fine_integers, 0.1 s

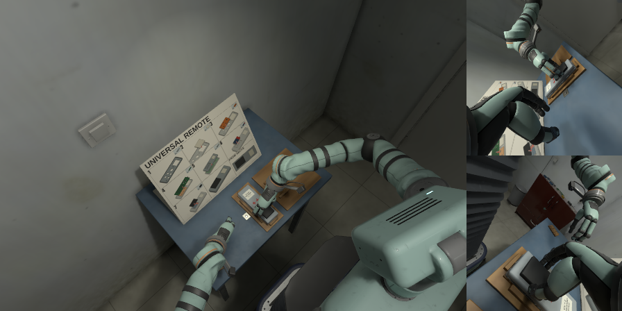R 402 -54 47, 0 0 -100, 1 100 0, 38, tips 13 15 104, 17 64 105, 4 65 105. L 430 114 87, 29 -10 -95, -31 93 -19, 30, tips 12 -17 104, 18 -61 106, 4 -60 105. Base. Camera 165 281 1126, 39 -32 -86, -68 -73 -3
40235,-5357,4678,-116,-31395,5,3751,1279,1461,10408,1741,6428,10513,358,6514,10486,42958,11353,8675,-4927,28149,-2202,3029,1230,-1750,10405,1772,-6053,10557,359,-6025,10529,0,0,0

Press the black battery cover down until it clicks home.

40258,-5357,4791,-118,-31392,9,2284,1378,2722,10204,1698,5553,10388,363,6127,10399,42941,11346,8673,-4928,28151,-2204,3034,1229,-1815,10397,1768,-6061,10555,362,-6045,10535,10,-16,-2
